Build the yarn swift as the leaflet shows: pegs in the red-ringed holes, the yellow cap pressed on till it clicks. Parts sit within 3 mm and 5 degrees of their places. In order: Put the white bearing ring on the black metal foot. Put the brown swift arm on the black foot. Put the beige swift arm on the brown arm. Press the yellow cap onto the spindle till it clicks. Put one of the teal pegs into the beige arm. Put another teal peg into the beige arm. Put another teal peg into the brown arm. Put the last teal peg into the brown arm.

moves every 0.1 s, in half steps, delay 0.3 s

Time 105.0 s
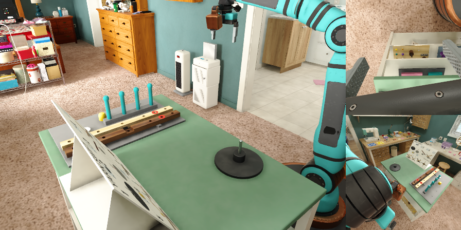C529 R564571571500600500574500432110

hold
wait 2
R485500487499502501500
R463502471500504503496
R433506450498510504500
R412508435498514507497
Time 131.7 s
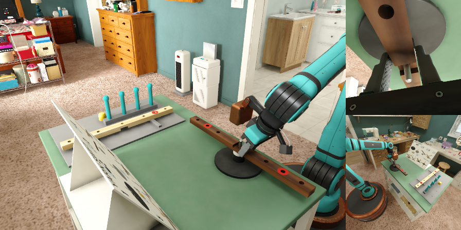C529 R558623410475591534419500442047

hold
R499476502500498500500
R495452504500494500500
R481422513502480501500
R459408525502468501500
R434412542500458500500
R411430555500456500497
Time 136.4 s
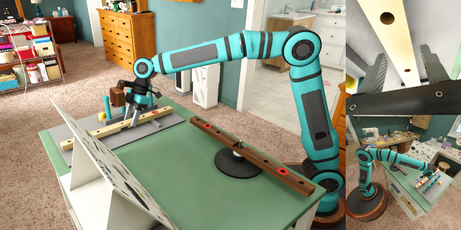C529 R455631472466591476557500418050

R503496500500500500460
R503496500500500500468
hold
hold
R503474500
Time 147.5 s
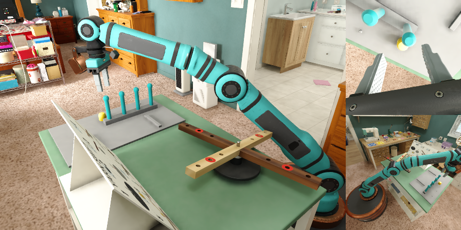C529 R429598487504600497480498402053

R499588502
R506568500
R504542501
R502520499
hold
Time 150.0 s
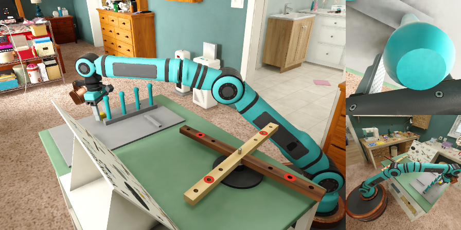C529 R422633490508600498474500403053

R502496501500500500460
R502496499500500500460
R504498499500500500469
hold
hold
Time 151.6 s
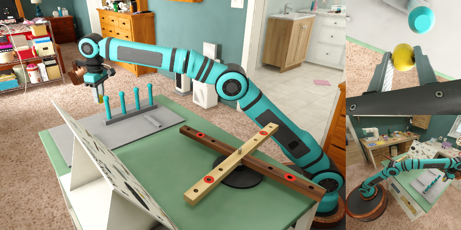C529 R421611493492600502474500403031

R592434487506486523500
R616458477503484514500
R630482467499484504500
R633494459498482500500
R632500451500482498500
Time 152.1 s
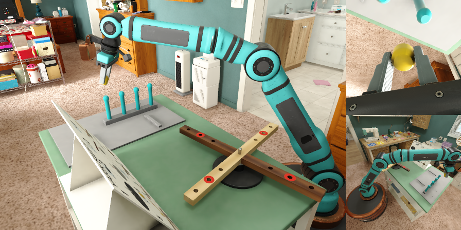C529 R432591493467594507480501402031

R628500443500482500500
R624500433500484500500
R619500427500484500500
R614502418500484498500
R610502413500482498500
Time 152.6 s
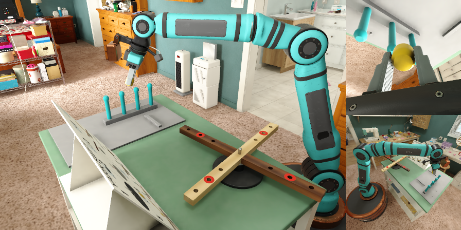C529 R463591482465593502495500400031

R606502408498482498500
R603500407498482500500
R604500406498482500500
R602502404498484500500
R603502405498484500500
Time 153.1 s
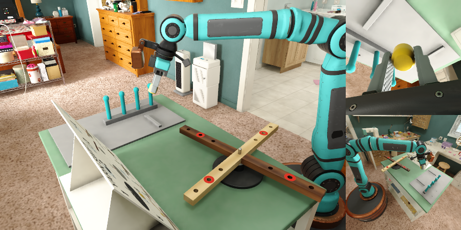C529 R487592462465594498508501400031

R602502405500484498500
R604502405502482490500
R607502406504482480500
R608504407506482473500
R609504407508484469500
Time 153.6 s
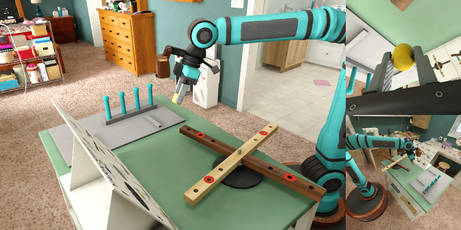C529 R507593443466594494519501402031

R610504408508484469500
R609504408507484471500
R608512409507482471500
R606524413510482472500
R593548422511484472500
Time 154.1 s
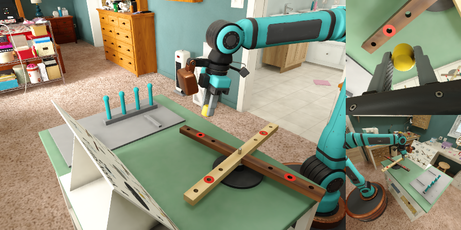C529 R533595420487599497534501406031

R574566438510486476500
R545570464506492483500
R523560484
R508536497
R503516499
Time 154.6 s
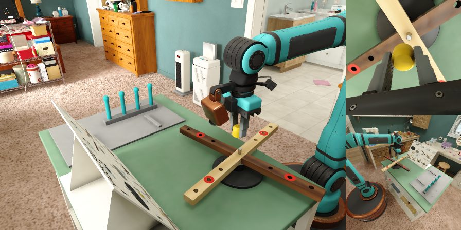C529 R551606405506600504545501411031

hold
hold
hold
hold
hold
hold
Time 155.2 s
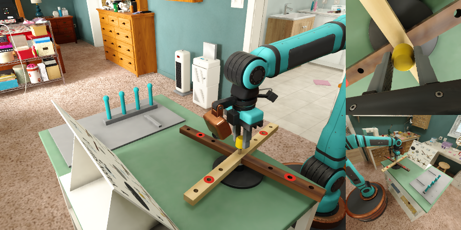C529 R552611404507600504545500411031

R499498502
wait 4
R504502502
R505508503
R504512504
R504512502
R502510501
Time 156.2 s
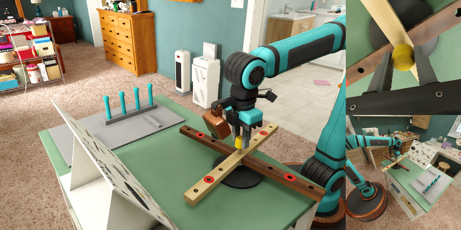C529 R552611404507600504545500411031

R502510501
R502512501
R502512501
R502512501
R502512501
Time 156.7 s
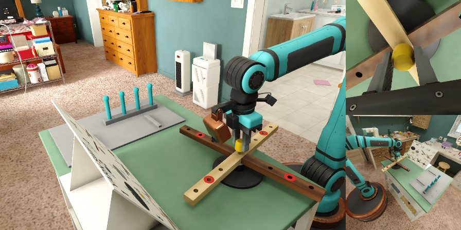C529 R552614405507600504545500411031

R502510501
R502506501
hold
hold
R502504501
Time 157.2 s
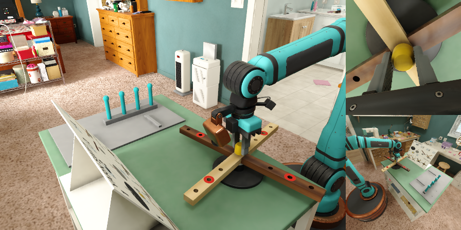C529 R552617405507600504545500411031

R502508501
R502510501
R502514501
hold
R502510501
R502502501
R502494501
R502492501
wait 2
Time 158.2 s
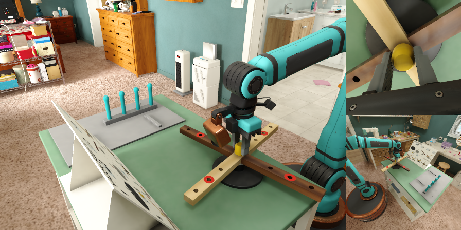C529 R552617405507600504545500410031

R502498501
hold
hold
hold
R502498501500500500527
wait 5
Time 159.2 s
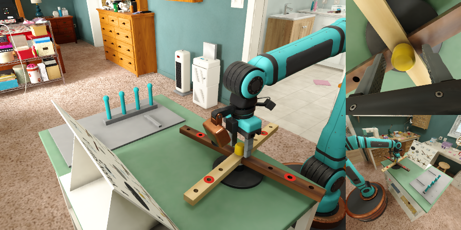C529 R552617405507600504545500410058

R502472501
R497442505499504502500
R487412521499510506500
R472400542499516511500
R457408568500518513500
R441424590500520515497
R431448606498520514500
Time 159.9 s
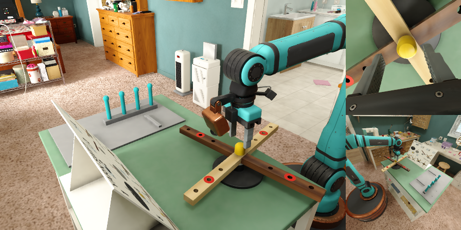C529 R550607407505600503541501409058

R426466613499522515500
R426482616499522515500
R424490617501522517500
R422498618502522517500
R423502618500520516500
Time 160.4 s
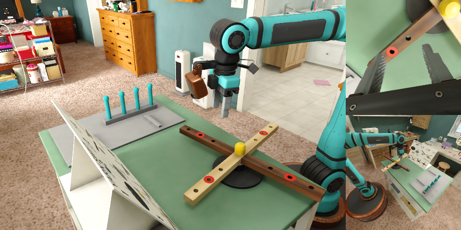C529 R535593430494600501525503403055

R422504618499520516500
R423504620500520516497
R423504620500522516500
R424504618501522516500
R424504618501522516500
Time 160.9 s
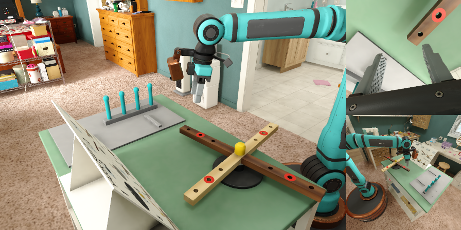C529 R519593453484599502510504401055

R424504619502522516500
R424504620500522516500
R424504618501522516500
R424504619501522516500
R424506618500520516500
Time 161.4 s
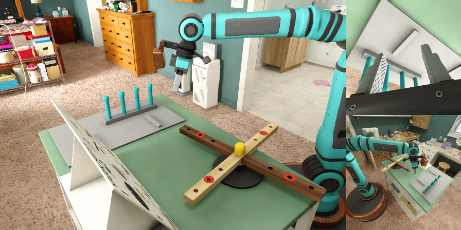C529 R502594479474596505493503400052

R427516613500520514500
R436526600501518514500
R456538569500514510500
R479542538
R494530514
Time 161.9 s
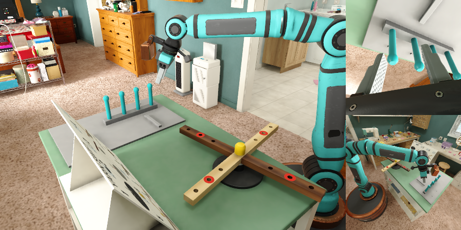C529 R485597505465593509477501403052

R499516504
hold
hold
hold
R494518502
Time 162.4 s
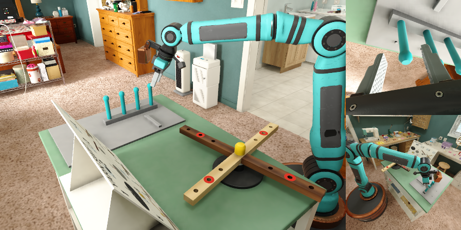C529 R480603512462592511472500404052

R487540504
R477564509
R474572510
R476562509
R481548506
R490526503
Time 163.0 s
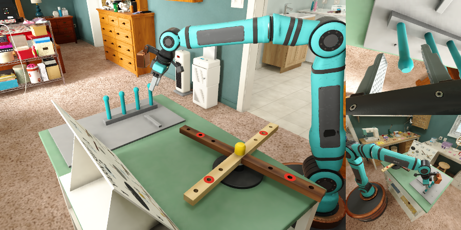C529 R477612513462592511472500404052

hold
hold
R502498501501500502460
R502498501501500502460
R502498501500500500460
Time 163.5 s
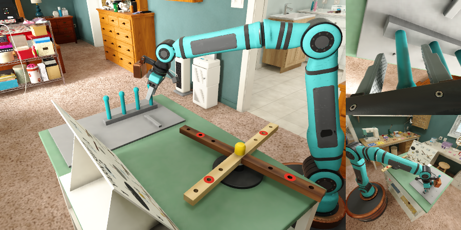C529 R473620514462592511472500404052

R504496499500500500478
hold
hold
hold
hold
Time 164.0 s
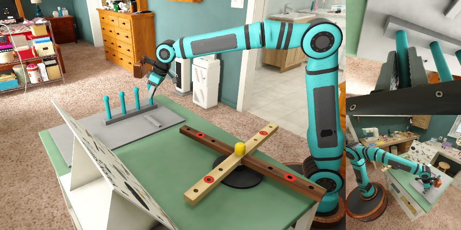C529 R473620514462592511472500404017

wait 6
R504478499
R504458499
R506440498
R511436495
R531442477500496500500
R558450456500492500500
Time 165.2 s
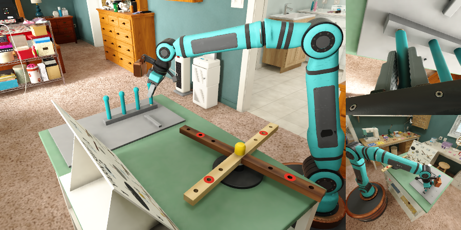C529 R473617514461592511472500404017

R585464434500486500500
R602474423500484500500
R609484416500482500500
R611486415500482498500
R612486414500482498500
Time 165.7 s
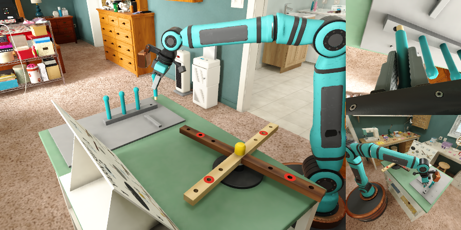C529 R482606507461591510476500403017

R610486416498482498500
R612486415498482500500
R612486414498482500500
R612484415500482500500
R610484415500482498500
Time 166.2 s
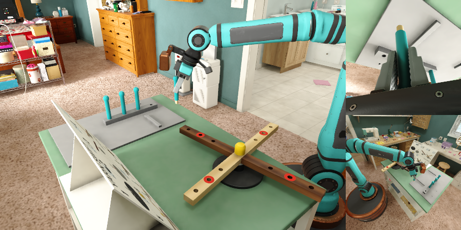C529 R508603486460592504491501400017

R610484416498482498500
R613486415498482498500
R613486416498482500500
R612486415500480500500
R610486414498480500500
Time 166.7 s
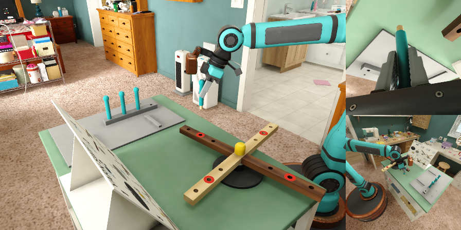C529 R532600467460592499505501400017

R611486415498482498500
R610486416498482498500
R611488416498482498500
R606496420498482500500
R595508426498484500500
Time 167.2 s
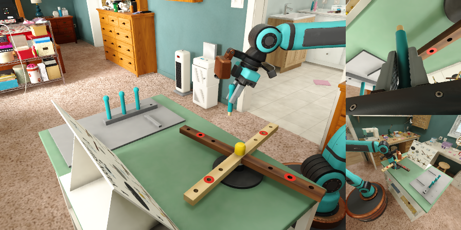C529 R554598450460591494517501402017

R568524448498488499500
R538534469
R514528488
hold
hold
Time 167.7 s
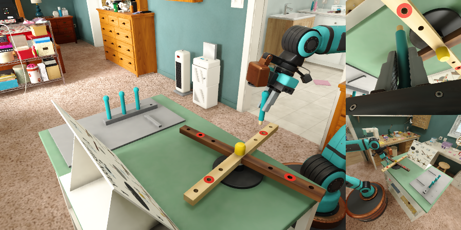C529 R577599433461591489530501405017

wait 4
R497500501
hold
hold
hold
R500500500
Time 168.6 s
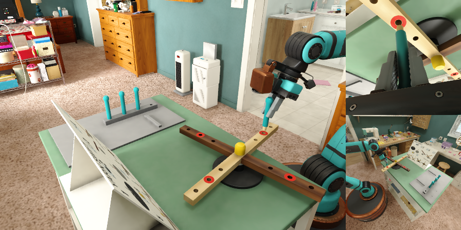C529 R578602432462592488530500405017

R501504503
R501508503
R501512503
R501512503
R501512503
R501512503
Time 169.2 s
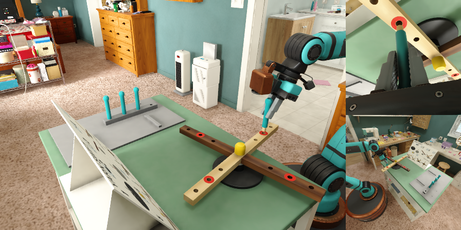C529 R578604432462592488530500405017

R500512500
R500514500
R500514500
R499514502
R499512502
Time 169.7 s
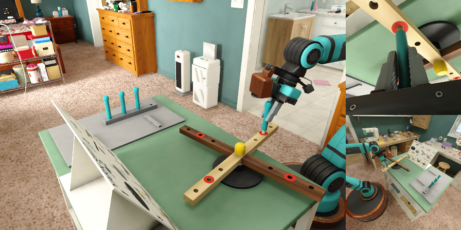C529 R578607432462592488530500405017

R499512502
hold
R502504501
hold
hold
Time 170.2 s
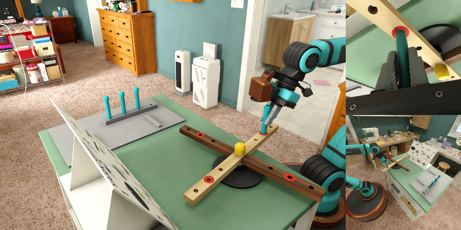C529 R578610432462592488530500405017

hold
R499498502501500498537
hold
hold
hold
hold
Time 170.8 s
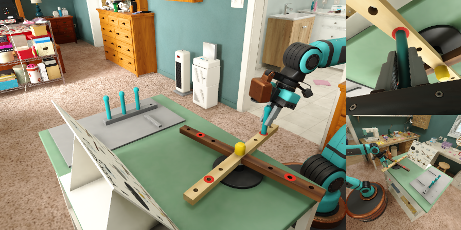C529 R578610432462592488530500405036

hold
R510482503
R523460507
R540430513
R548410520500502500500
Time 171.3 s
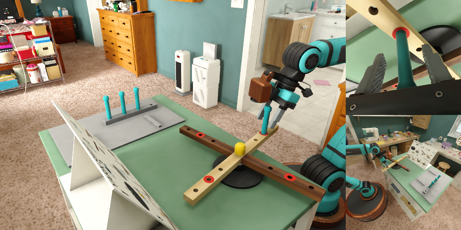C529 R578610432463592488530500405054

R540404527500504500500
R518410537500508500500
R474430551500510500500
R434452560500512500500
R401476564500514500500
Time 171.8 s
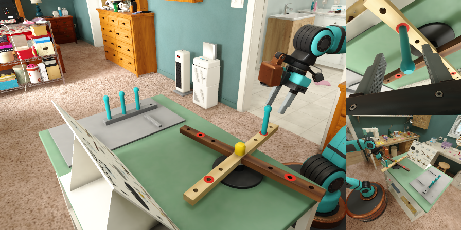C529 R586593436462592489529500404054

R388494566499514502500
R382506564501514502500
R382510565502514502500
R382512563502514502500
R382512563502514502500
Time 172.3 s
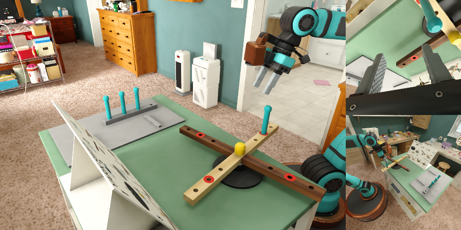C529 R572585447461592491521499402054

R382512561502514502500
R381512561502514502500
R383512562502514502500
R382512562500514502497
R384512561500514502500
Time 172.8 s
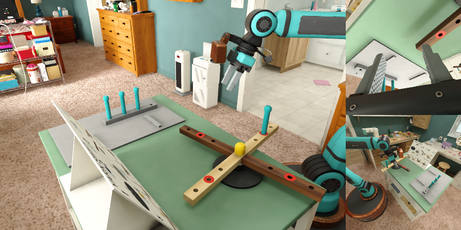C529 R547588461459591496511500401054

R383512561500514502500
R385510559502512502500
R386510560502512502500
R385510558502514502500
R386510560500514502500
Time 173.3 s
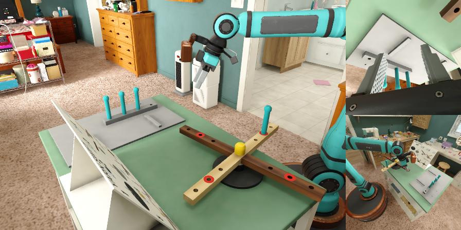C529 R520590474459591500500500400051

R387510560500514502500
R388510559500514504500
R387510558500512504500
R388512558500512504500
R397520555500512502500
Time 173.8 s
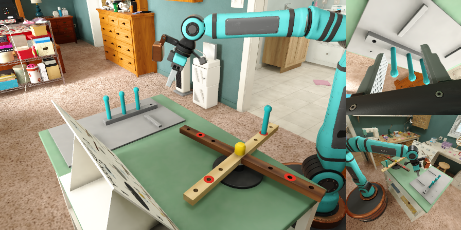C529 R494593488459591504490500401051

R411532549502512502500
R441538531
R471540516
R493526506500502502500
hold
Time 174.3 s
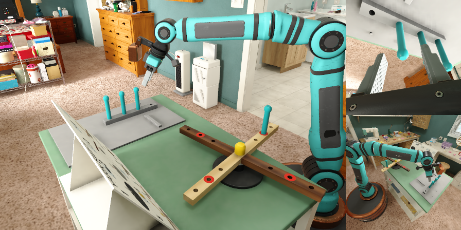C529 R470598500458591508480500402051

hold
hold
hold
hold
hold
